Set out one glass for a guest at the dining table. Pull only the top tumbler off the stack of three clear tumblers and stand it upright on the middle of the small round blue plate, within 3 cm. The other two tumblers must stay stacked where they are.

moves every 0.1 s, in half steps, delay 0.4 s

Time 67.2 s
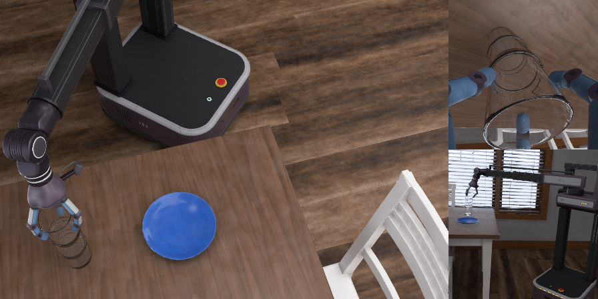C559 R400842402519594471517468407068t500458645i532522645m461523647e396785444

R488498497499502476500
R468500494509506449500
R472498493517506448500i465475481
R492500496505502484500
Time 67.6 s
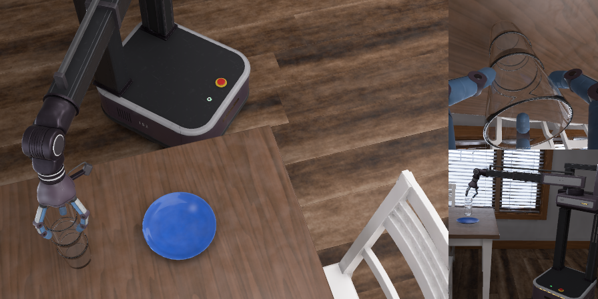C559 R405843403496594466529469409068t500458645i531523645m459522647e413785448

R515500504488498521500
R533502511487494549500i463474479m538477485
R532500506495494554500
R510500500499498518500
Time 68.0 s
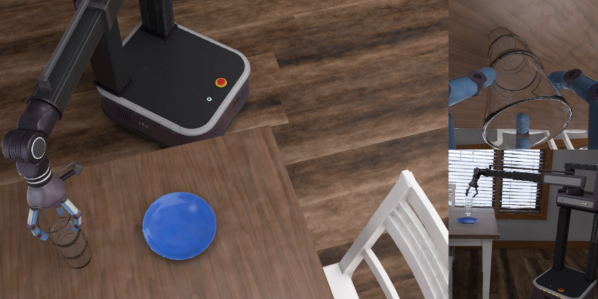C559 R400843402519594471517468407069t500458645i532522645m460523647e396785444

R489498498497502480500
R479496498498502470500
R490496497
hold
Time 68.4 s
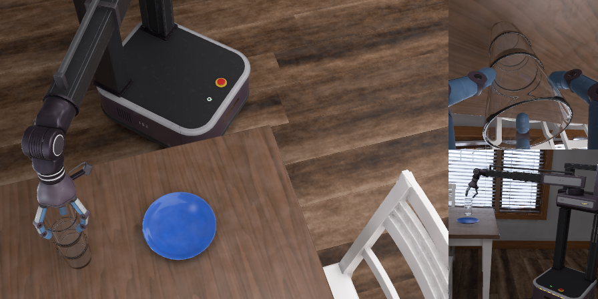C559 R405843403496594466528468410069t500458645i531523645m459522647e413785448

R502496499499500498500
hold
R497496500499500496500
R494498499501502487500
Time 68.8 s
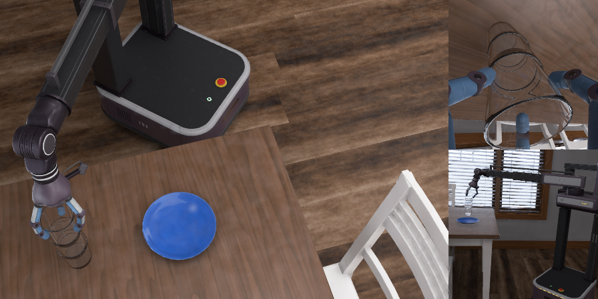C559 R402843403508593465523465409069t500458645i532522645m459522647e404785448

R489498498503502478500
R486498498512502472500
R488498497514502475500
R501500502501500502500
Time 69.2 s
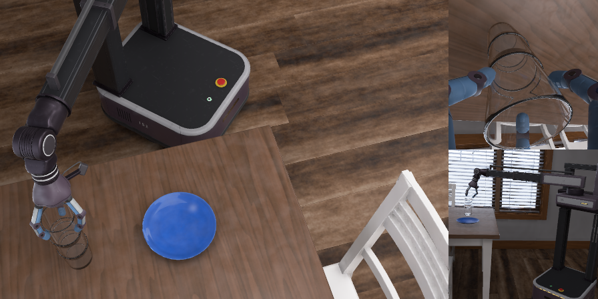C559 R402842402510594466522465409069t500458645i532522645m460522647e403785447

R519498509485498531500
R534500512486494552500
R528500507495494554500
R507500500499498518500
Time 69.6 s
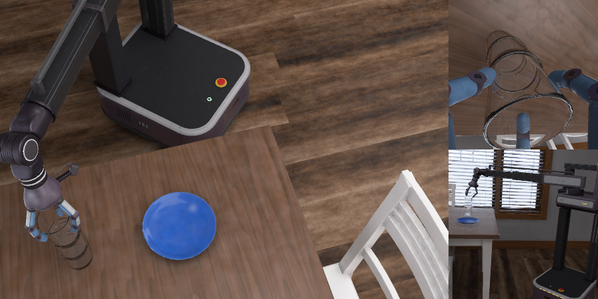C559 R400842402522593471516467407069t500458645i533522646m461523647e395785444

R485498496499502476500
R468498496509506449500m541479484
R470498492517506448500
R493498498505502484500
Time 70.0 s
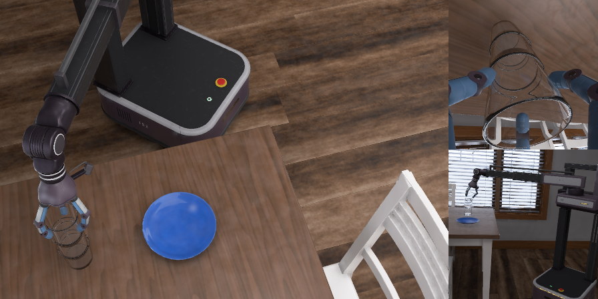C559 R405843403496594466529468410069t500458645i531523645m459522647e413785449

R515498504488498521500
R533500511487494549500i464475480m538477484
R530500508495494554500i462475479m539477484
R508500501499498518500
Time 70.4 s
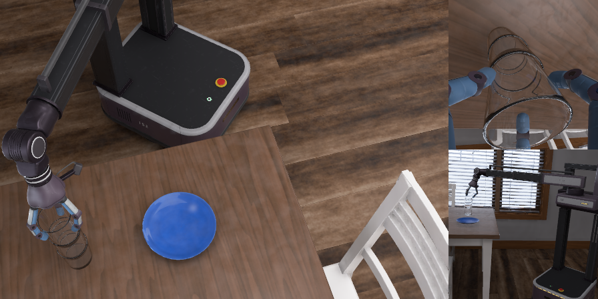C559 R400842402520593471517467407069t500458645i532522645m460523647e395785444

R486498498499502476500
R466498495508506450500
R470498492515504449500
R493498498505500484500
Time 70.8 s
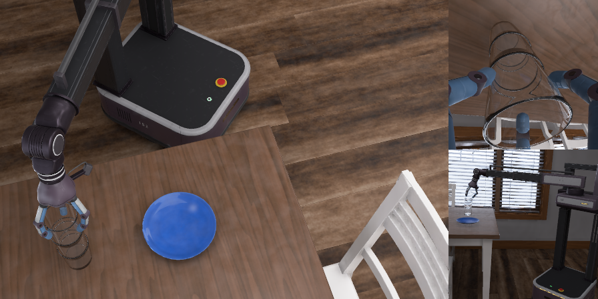C559 R405843403497594466529468410069t500458645i531523645m459522647e413785448

R516498505491498521500
R533500511488496548500
R530500508495494554500
R508500501499498518500
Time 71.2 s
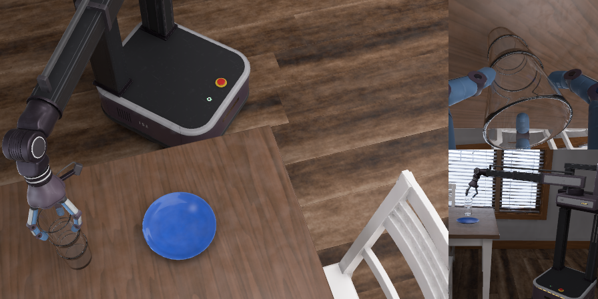C559 R400842402520593470517467407069t500458645i532522645m460522647e395785444

R486498498499502476500
R466498495508506450500
R470498492515506449500i464473479m541479484
R493498498505502484500
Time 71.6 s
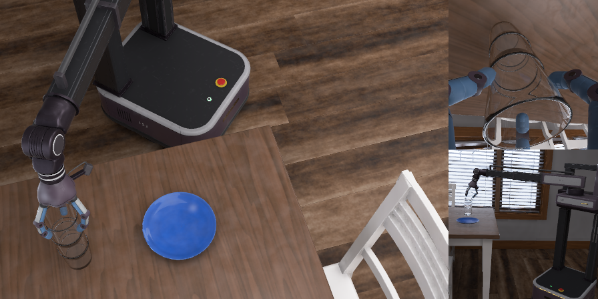C559 R405843403497594466529468410069t500458645i531523645m459522647e413785448

R515498504490498520500
R533500511488494548500i464475479m539477484
R530500508495494554500i463474478
R508500501499498518500
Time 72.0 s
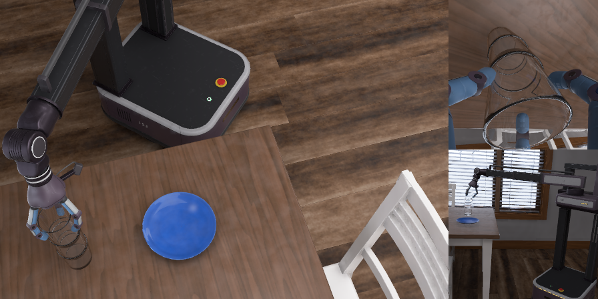C559 R400842402520593470517467407069t500458645i532522646m460523647e396785444

R485498496498502477500
R466498495508506450500
R470498492516504451500i465475480
R493498498505500484500
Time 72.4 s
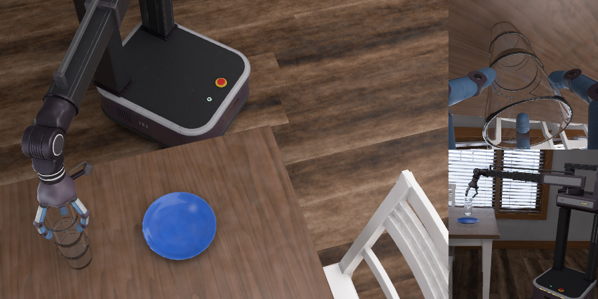C559 R405843403497594466529468410068t500458645i531523645m459522647e413785449

R515500504490498520500
R531500512487496549500
R530500508495494554500i463474479m540478484
R508500501499498518500
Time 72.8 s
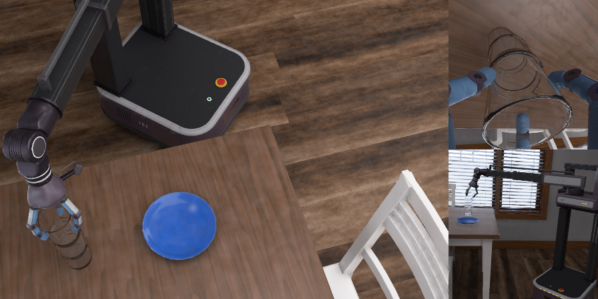C559 R400842402520594471518467407068t500458645i532522645m460522647e396785444

R485498496499502476500
R466498495508506450500
R472498493515504449500
R493498498505502484500
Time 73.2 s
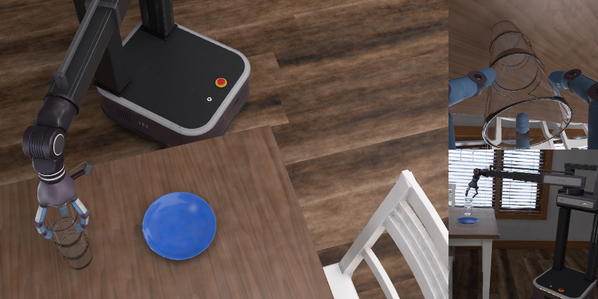C559 R405843403496594466529468410068t500458645i531523645m459522647e413785448

R515498504490498520500
R531500512488494548500
R530502508495494554500
R508500501497498520500
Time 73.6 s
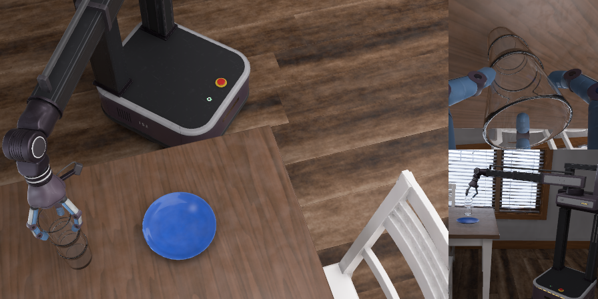C559 R401842402520593470517467407068t500458645i532522646m460523647e396785444

R485498496498502477500
R466498495509506449500
R470496492518506450500
R492498496507502482500
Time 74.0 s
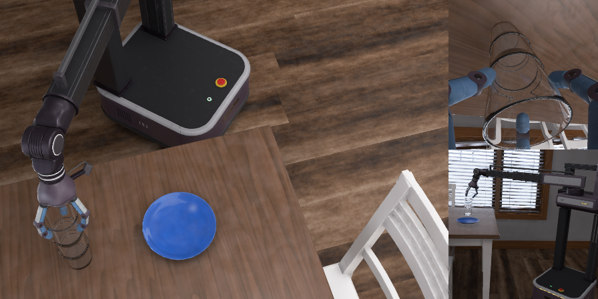C559 R405843403497594466529468410068t500458645i531523645m459522647e413785449

R515498504490498520500
R531500512487494549500i463475480
R530500508495494554500i463475479
R508500501499498518500
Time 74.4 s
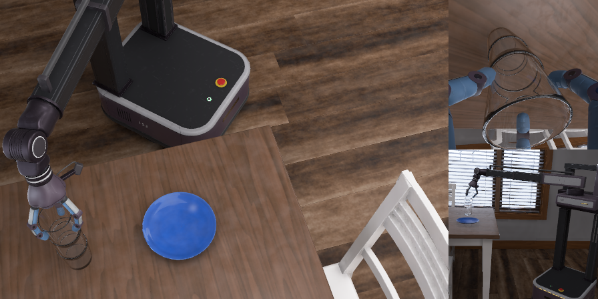C559 R400842402520593470517467407068t500458645i532522646m460523647e396785444

R486498498499502476500
R468498496509506449500
R472498493517506448500
R492498496505502484500
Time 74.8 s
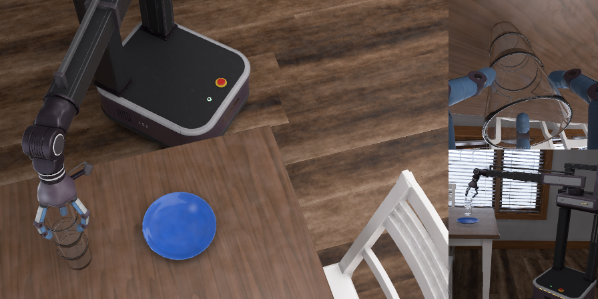C559 R405843403496594466529468410068t500458645i532522645m460522647e413785449

R515498504488498521500
R533500511487494549500
R530500508495494554500
R508500501499498518500
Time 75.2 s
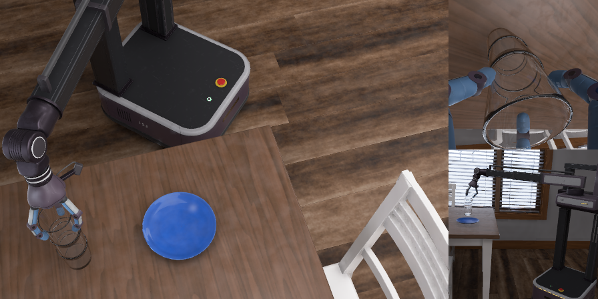C559 R400843402520593470517467407068t500458645i532522646m461523647e396785444

R486498498499502476500
R468498496509506449500
R471498494517504448500
R493498498505502484500
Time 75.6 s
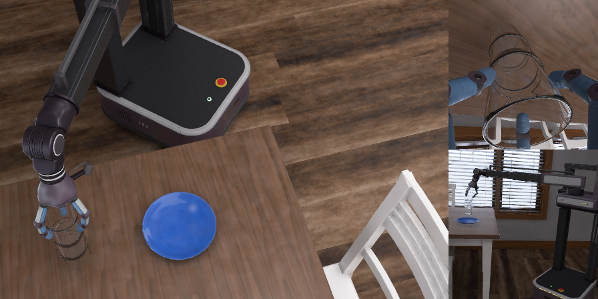C559 R405843403496594466529468410068t500458645i532522645m460522647e413785449

R514498505489498523500
R533500511487494549500i462476479m539476484
R530500508495494554500
R508500501499498518500
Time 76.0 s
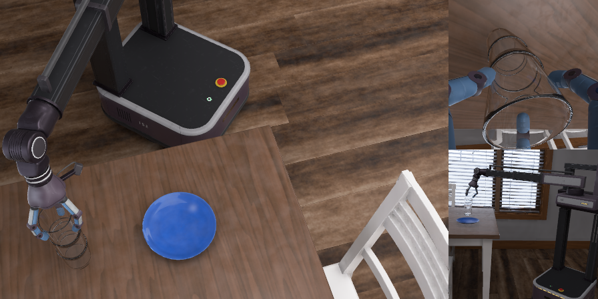C559 R400843402520593471517467407068t500458645i532522646m461523647e396785444

R487496499496502478500
R479496498496504468500
hold
R502498499
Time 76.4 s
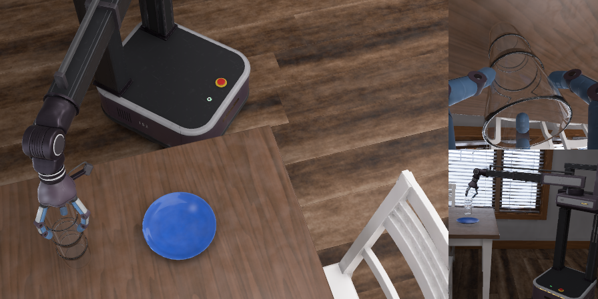C559 R405843403496594466529468410068t500458645i531523645m459522647e413785449

hold
hold
R496498501503500488500
R489498498508500477500
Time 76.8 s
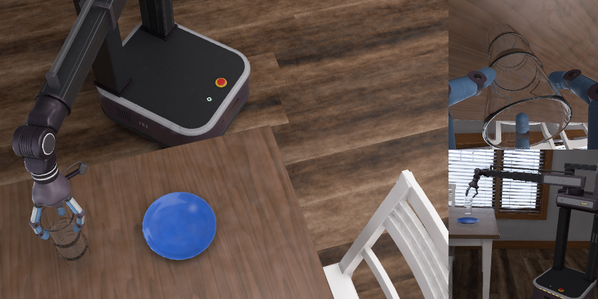C559 R402842403509593464522463410069t500458645i531523645m459522647e404785449

R483498497514502472500
R488498497513502478500
R502500503501500502500
R519500509487498529500
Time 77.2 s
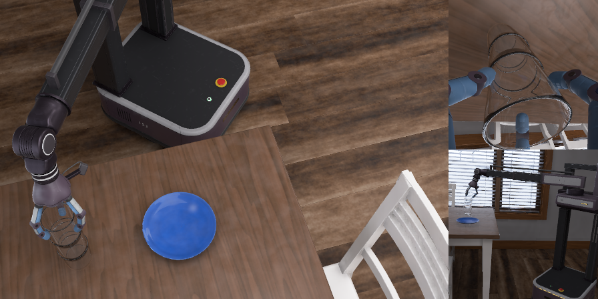C559 R402842402514593467520464409068t500458645i531523645m459522647e400785447

R533502511486494552500
R530502508495494554500i464474479m541478483
R508500501499498518500
R483498497499504476500
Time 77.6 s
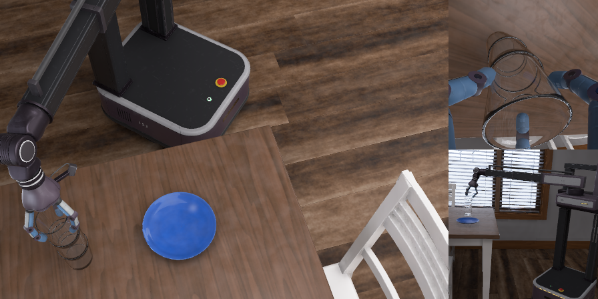C559 R401842402518593469518466408068t500458645i531523645m459522647e400785446

R466498495508506450500
R470498492518506450500
R492498496505500484500
R515500504490498520500
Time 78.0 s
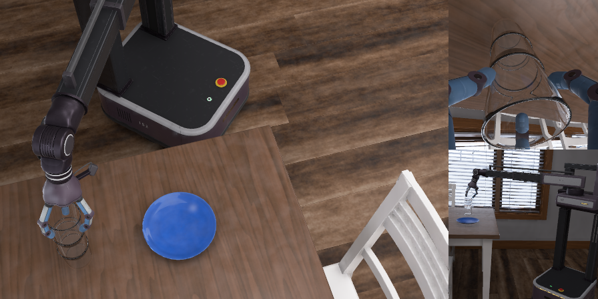C559 R405843403499594465528467410068t500458645i531522645m459522647e408785449

R531500512487494549500i464475480
R530500508495494554500
R508500501499498518500
R485498496499502476500
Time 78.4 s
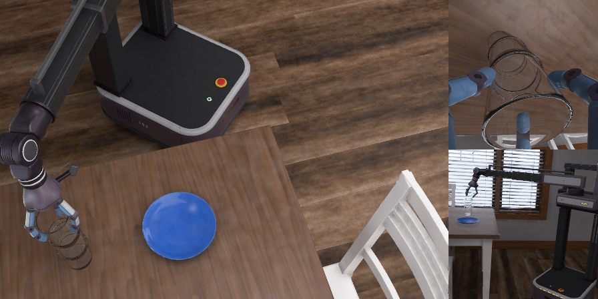C559 R401842402518593469519466408068t500458645i532522645m460522647e400785446

R466498495508506450500
R471498491515506449500
R492498496504502482500i463475479
R515498504490498520500
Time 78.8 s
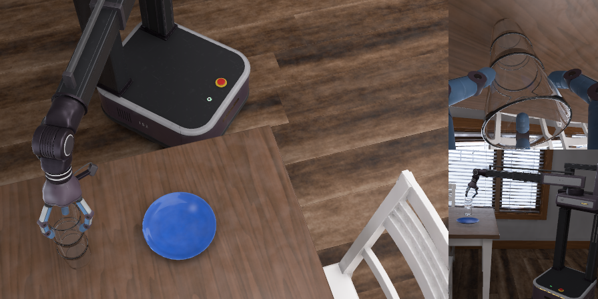C559 R405843403499594466528467410068t500458645i532522645m460522647e408785449

R531500512489494550500
R530500508495494554500
R508500501499498518500
R486498498499502476500
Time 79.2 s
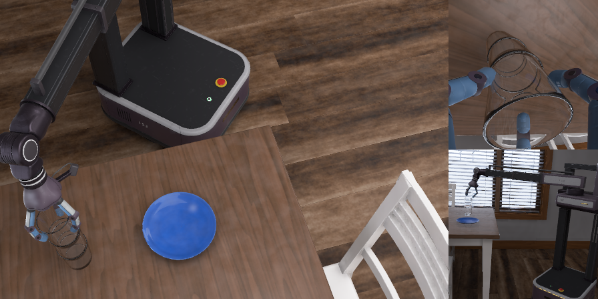C559 R401842403515593468520465408068t500458645i532522646m460522647e400785446

R468498494508506450500
R470498492515506449500
R492498496504502482500
R514498505490498520500
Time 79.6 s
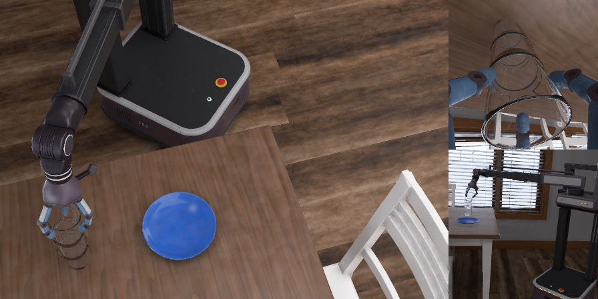C559 R405843403499594466528467410068t500458645i532522645m460522647e408785448

R533500511489494550500
R530500508495494554500
R510500503499498518500
R486498498499502476500
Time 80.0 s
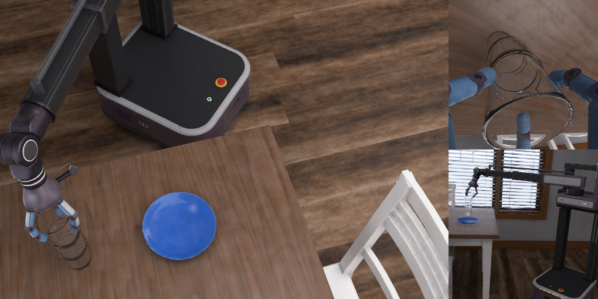C559 R401843402518593469518466408068t500458645i532522645m461523647e400785446

R468498494508506450500
R471496491515504449500
R492498496504500482500m539476483
R515498504490498520500
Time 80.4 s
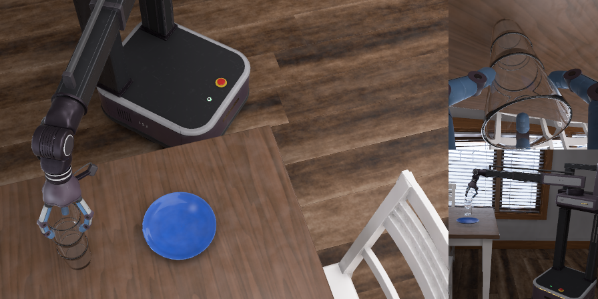C559 R405843403499594466527467410068t500458645i532522645m460522647e408785448

R534500512487494549500
R530500508495494554500
R508500501499498518500
R485498496499504476500
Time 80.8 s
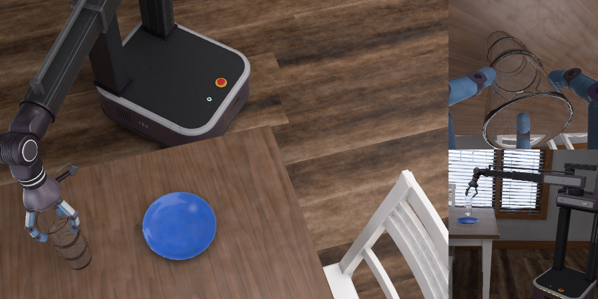C559 R401842402515594468520465408068t500458645i532522646m460522647e400785446

R468498496508506450500
R472496493515504449500
R492498496504500482500
R515498504490498520500
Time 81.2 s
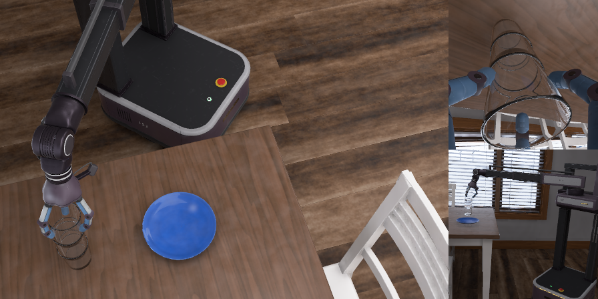C559 R404843403502594466526466409068t500458645i532522645m460522647e408785448

R531500512488496548500
R530500508495494554500
R508500501499498518500
R488498497499502476500
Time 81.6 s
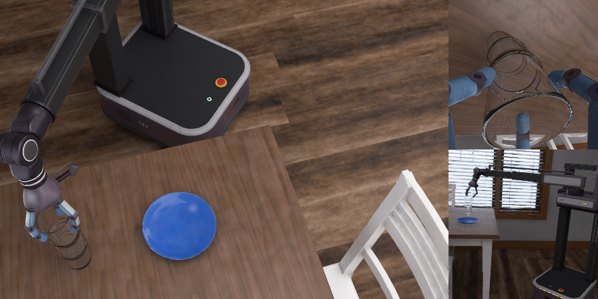C559 R401842402518593469519466408068t500458645i532522645m460522647e400785446

R469498495508506450500
R470496492517506448500
R492498496504502482500
R515498504488498521500
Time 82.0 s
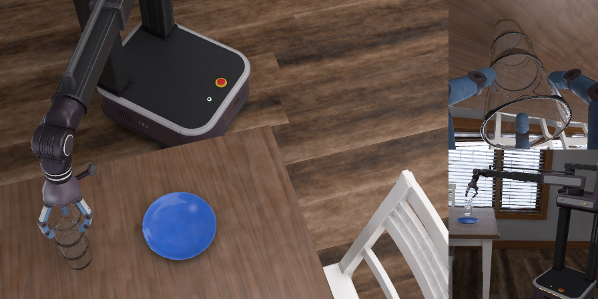C559 R405843403499594466528467410068t500458645i531522645m460522647e408785448

R534500512487494549500
R530500508495494554500
R508500501499498518500
R486498498499502476500
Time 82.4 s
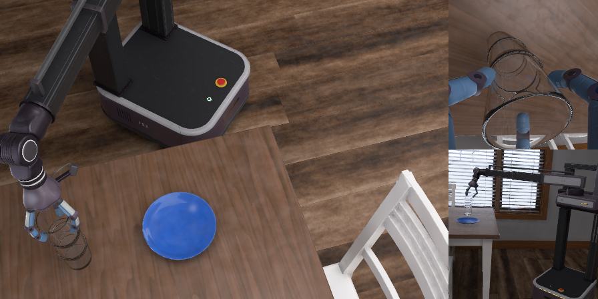C559 R402842402515594468520465408068t500458645i532522645m460522647e400785446

R468498496509506449500
R470498492517506448500
R492498496504502482500
R515498504488498521500
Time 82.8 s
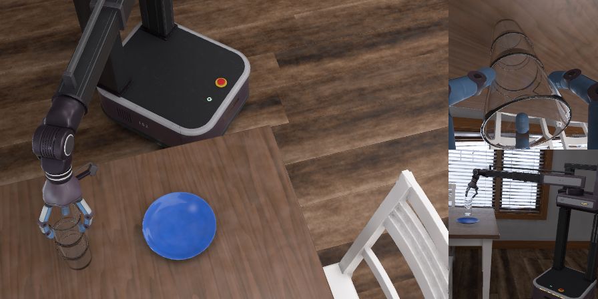C559 R405843403498594465528467410068t500458645i531522645m460522647e409785449

R533500511487494549500i462476478m539476484
R530500508496494552500
R508500501499498518500
R486498498499502476500
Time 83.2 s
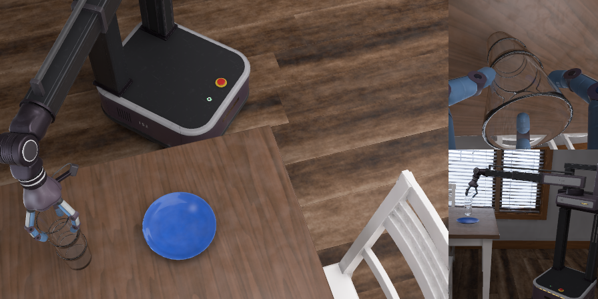C559 R402843403515593467519465408068t500458645i532522645m460522647e400785447

R468498494508506450500i465475480m542478483
R471496491517504448500
R492498496505500484500
R515498504488498521500
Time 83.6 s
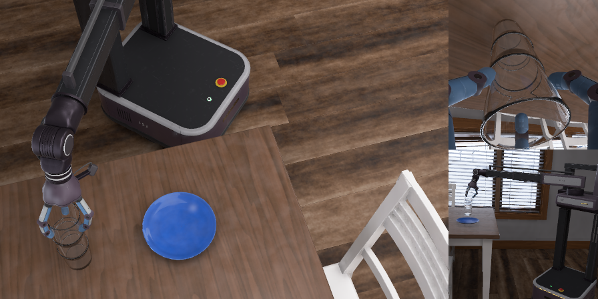C559 R405843403499594465528467410068t500458645i530523645m459521647e408785449

R533500511487496549500
R530500508495494554500
R510500503499498518500
R489496498496502478500
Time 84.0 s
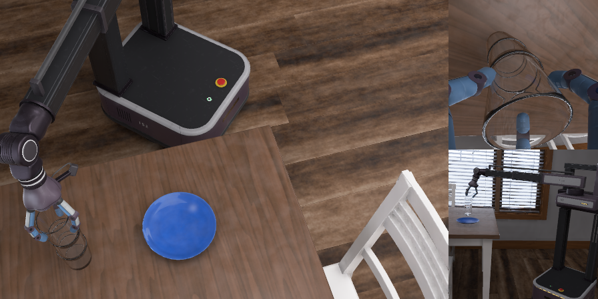C559 R401843403515594468520465408068t500458645i532522645m460522647e400785446

R479494498496504468500
hold
hold
R503496500
